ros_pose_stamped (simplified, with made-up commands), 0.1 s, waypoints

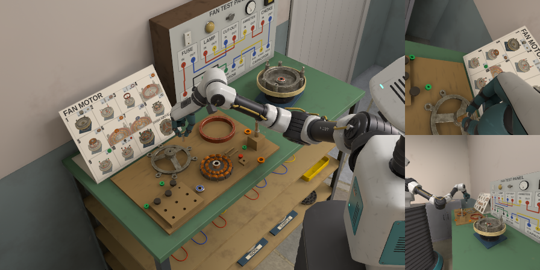R 532 -433 177, 5 0 -100, 98 17 5, 0, tips 15 37 124, 16 57 125, 6 44 65, -10 42 57, -22 41 52. Base. Camera 335 585 1098, 9 -74 -67, -100 -9 -4
pose: {position: {x: 0.5320, y: -0.4333, z: 0.1769}, orientation: {x: 0.642, y: 0.766, z: 0.018, w: 0.018}}
gripper: {position: 0.0000}
thumb: {thumb_x: 0.0153, thumb_y: 0.0371, thumb_z: 0.1239}
index: {index_x: 0.0163, index_y: 0.0571, index_z: 0.1249}
middle: {middle_x: 0.0065, middle_y: 0.0445, middle_z: 0.0649}
ring: {ring_x: -0.0098, ring_y: 0.0423, ring_z: 0.0573}
little: {little_x: -0.0216, little_y: 0.0409, little_z: 0.0521}
base: {forward: 0.0000, left: 0.0000, turn_left: 0.000}

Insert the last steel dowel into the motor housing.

pose: {position: {x: 0.5315, y: -0.4327, z: 0.1774}, orientation: {x: 0.640, y: 0.768, z: 0.020, w: 0.015}}
thumb: {thumb_x: 0.0159, thumb_y: 0.0423, thumb_z: 0.1221}
index: {index_x: 0.0171, index_y: 0.0518, index_z: 0.1231}
middle: {middle_x: 0.0064, middle_y: 0.0444, middle_z: 0.0650}
ring: {ring_x: -0.0098, ring_y: 0.0411, ring_z: 0.0577}
little: {little_x: -0.0210, little_y: 0.0404, little_z: 0.0522}
base: {forward: -0.0020, left: -0.0687, turn_left: -0.223}
